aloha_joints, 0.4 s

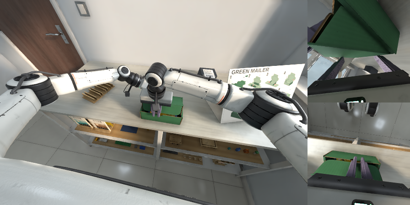R joints 77 2 -84 82 71 -93 78, 454 62 866, 10 0 -99, -1 100 0, 16. L joints 75 36 -92 72 133 -42 -28, 589 43 877, 17 -79 -59, 65 54 -53, 118. Torso joints 348. Base. Head 11 49. Camera 145 14 1315, 65 13 -75, 19 -98 0
[1.309, 0.633, -1.606, 1.265, 2.314, -0.737, -0.484, 0.92, 1.349, 0.027, -1.462, 1.429, 1.237, -1.616, 1.366, 0.12, 0.348, 0.000, 0.000, 0.000, 0.193, 0.855]

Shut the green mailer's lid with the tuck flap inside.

[1.249, 0.705, -1.593, 1.413, 2.209, -0.547, -0.574, 0.92, 1.348, 0.045, -1.504, 1.534, 1.140, -1.596, 1.450, 0.12, 0.348, 0.000, 0.000, 0.000, 0.193, 0.854]
